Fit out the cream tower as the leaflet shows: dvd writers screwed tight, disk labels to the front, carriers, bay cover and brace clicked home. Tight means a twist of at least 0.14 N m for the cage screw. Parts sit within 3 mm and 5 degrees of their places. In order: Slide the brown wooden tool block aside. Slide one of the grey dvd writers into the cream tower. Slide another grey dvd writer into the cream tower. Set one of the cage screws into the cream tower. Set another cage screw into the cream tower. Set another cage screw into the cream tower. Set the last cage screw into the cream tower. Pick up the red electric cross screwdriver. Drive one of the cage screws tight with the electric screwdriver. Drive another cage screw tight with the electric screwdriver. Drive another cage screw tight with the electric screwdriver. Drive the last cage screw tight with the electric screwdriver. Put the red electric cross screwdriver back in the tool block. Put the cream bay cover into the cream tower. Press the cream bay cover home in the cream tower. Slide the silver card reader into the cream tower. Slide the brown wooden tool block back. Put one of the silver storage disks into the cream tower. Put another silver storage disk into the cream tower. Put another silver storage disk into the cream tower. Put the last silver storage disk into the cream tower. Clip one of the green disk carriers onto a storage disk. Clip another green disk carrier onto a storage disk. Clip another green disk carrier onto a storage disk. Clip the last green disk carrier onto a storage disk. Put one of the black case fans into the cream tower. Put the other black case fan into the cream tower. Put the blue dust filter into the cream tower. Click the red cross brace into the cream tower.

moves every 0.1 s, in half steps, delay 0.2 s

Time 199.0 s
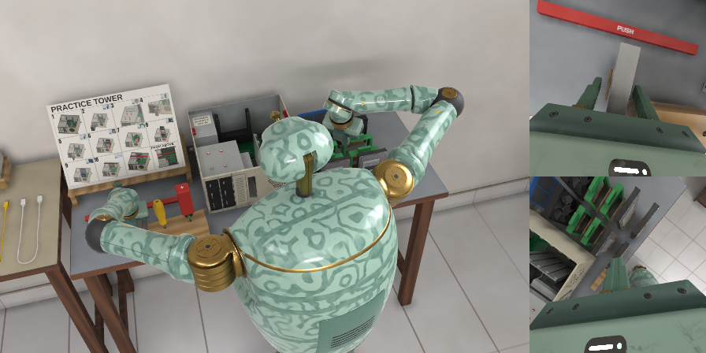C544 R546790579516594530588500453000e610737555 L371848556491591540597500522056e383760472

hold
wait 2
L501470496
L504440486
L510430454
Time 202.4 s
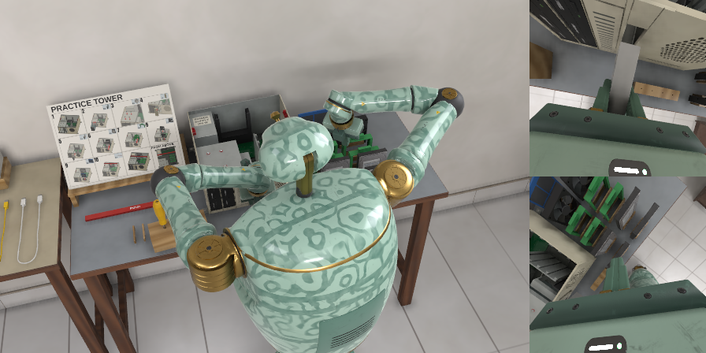C544 R546790579516594530588500453000e610737555 L474836564491591540598500521025e420756510

L497498499
hold
hold
hold
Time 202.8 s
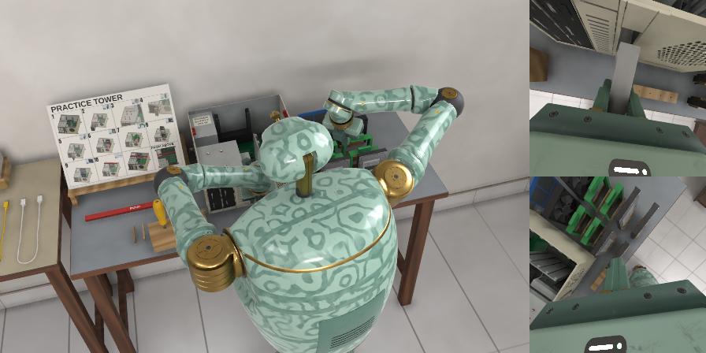C544 R546790579516594530588500453000e610737555 L474837565492591541598499521025e421757511

hold
hold
L496504508
L494508515
L495506516
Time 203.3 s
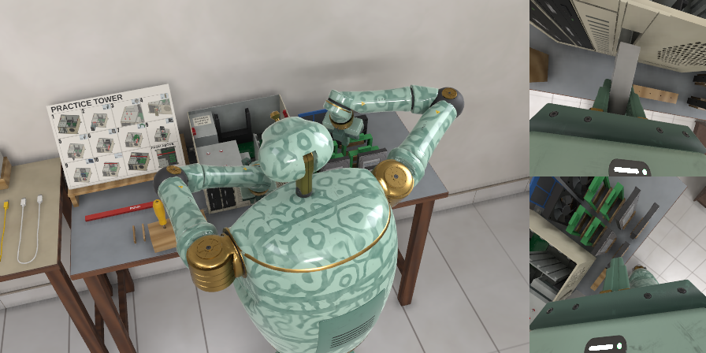C544 R546790579516594530588500453000e610737555 L474837566492591541598499521025e421757511

L497500516500500500500
L497498516
L496498514
L496498514
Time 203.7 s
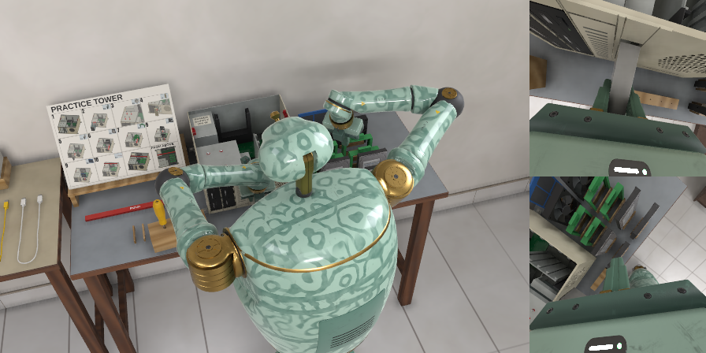C544 R546790579516594530588500453000e610737555 L473838570492591540598499521025e422758511

L496498514
hold
hold
L500498500
